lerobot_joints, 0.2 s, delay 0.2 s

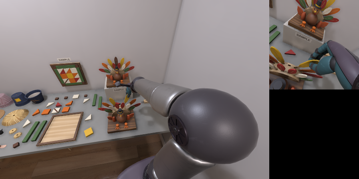R joints 0 0 -5 117 8 20 7, 515 -4 202, 13 18 -97, 96 -26 9, 0, tips 15 39 124, 24 52 125, 6 54 125, -10 43 56, -22 41 51. Torso joints 545. Base. Head -20 40. Camera 21 125 681, 72 -26 -64, -34 -94 0
{"j1.pos": -0.2, "j2.pos": 0.4, "j3.pos": -5.1, "j4.pos": 116.7, "j5.pos": 8.1, "j6.pos": 19.7, "j7.pos": 7.1, "grip.pos": 0, "thumb_x.pos": 14.9, "thumb_y.pos": 38.8, "thumb_z.pos": 123.7, "index_x.pos": 23.9, "index_y.pos": 52.3, "index_z.pos": 125.3, "middle_x.pos": 5.9, "middle_y.pos": 53.5, "middle_z.pos": 124.8, "ring_x.pos": -10.0, "ring_y.pos": 43.2, "ring_z.pos": 55.7, "little_x.pos": -21.8, "little_y.pos": 41.5, "little_z.pos": 50.6, "t1.pos": 545.1, "forward.pos": 0.0, "left.pos": 0.0, "turn_left.pos": 0.0, "pan.pos": -19.6, "tilt.pos": 39.9}

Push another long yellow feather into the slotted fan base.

{"j1.pos": -0.3, "j2.pos": 1.2, "j3.pos": -5.0, "j4.pos": 117.3, "j5.pos": 8.6, "j6.pos": 18.4, "j7.pos": 6.7, "grip.pos": 0, "thumb_x.pos": 16.9, "thumb_y.pos": 52.9, "thumb_z.pos": 118.0, "index_x.pos": 21.9, "index_y.pos": 44.6, "index_z.pos": 122.2, "middle_x.pos": 5.5, "middle_y.pos": 47.1, "middle_z.pos": 122.2, "ring_x.pos": -10.1, "ring_y.pos": 43.4, "ring_z.pos": 55.5, "little_x.pos": -21.4, "little_y.pos": 41.5, "little_z.pos": 50.6, "t1.pos": 545.1, "forward.pos": 0.0, "left.pos": -0.1, "turn_left.pos": 0.0, "pan.pos": -19.4, "tilt.pos": 40.0}
